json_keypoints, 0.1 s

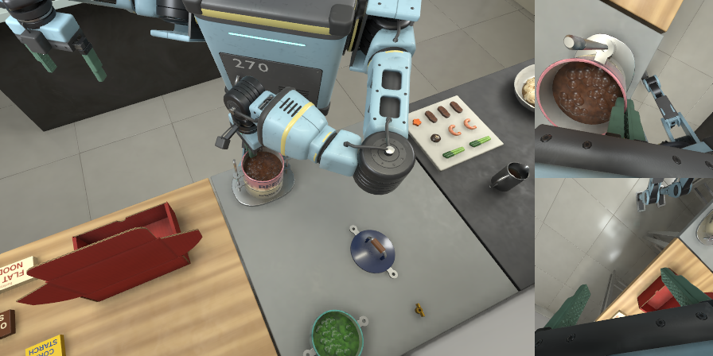R 310 -379 339, 0 0 -100, 0 100 0, 110. L 271 -11 100, -1 1 -100, -66 -75 0, 3. Base. Camera 719 149 817, -46 -12 -88, -24 97 -1
{"right": {"points": [309.4, -379.8, 459.4, 310.0, -444.3, 339.1, 309.7, -314.3, 339.7]}, "left": {"points": [272.9, -12.6, 220.4, 263.8, -19.9, 100.4, 278.7, -2.8, 100.4]}, "base": [0.0, 0.0, 0.000]}

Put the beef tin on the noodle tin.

{"right": {"points": [309.1, -380.1, 459.4, 309.7, -444.6, 339.1, 309.4, -314.6, 339.8]}, "left": {"points": [273.5, -11.5, 220.4, 258.3, -26.2, 100.6, 284.4, 3.7, 100.2]}, "base": [0.0, -0.1, 0.000]}
